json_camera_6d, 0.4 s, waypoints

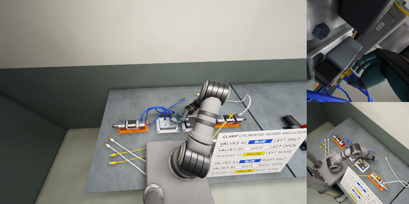R 123 108 685, -98 4 20, -8 83 -56, 19, tips 13 23 105, 19 55 106, 6 55 105. Base. Camera 1543, 0 -59 -81
{"arm": {"position": [0.123, 0.108, 0.685], "rotation": [0.184, 0.563, 0.806, -0.078, 0.826, -0.559], "gripper": 0.019, "thumb": [0.013, 0.023, 0.105], "index": [0.019, 0.055, 0.106], "middle": [0.006, 0.055, 0.105]}, "base": [0.000, 0.000, 0.000]}

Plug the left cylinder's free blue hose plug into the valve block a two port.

{"arm": {"position": [0.118, 0.099, 0.671], "rotation": [0.137, 0.587, 0.798, -0.079, 0.809, -0.582], "gripper": 0.019, "thumb": [0.013, 0.023, 0.105], "index": [0.020, 0.055, 0.106], "middle": [0.005, 0.055, 0.105]}, "base": [0.000, 0.000, 0.000]}
